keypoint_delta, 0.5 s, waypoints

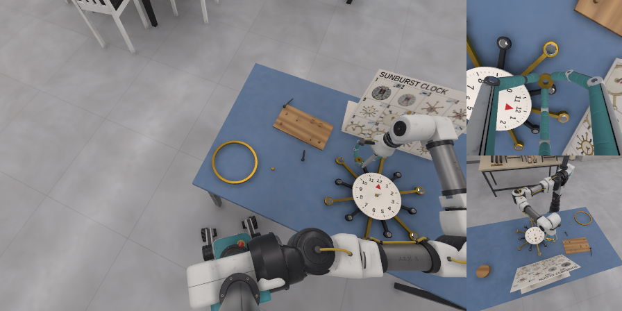R 534 864 310, 1 100 1, 59 -1 81, 23, tips 0 -16 199, 17 10 199, -15 10 199. Base. Camera 1756, -1 93 36, 100 1 0

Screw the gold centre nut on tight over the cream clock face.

R562501370508499512492499487t500509498i485492495m514493495 B500500500
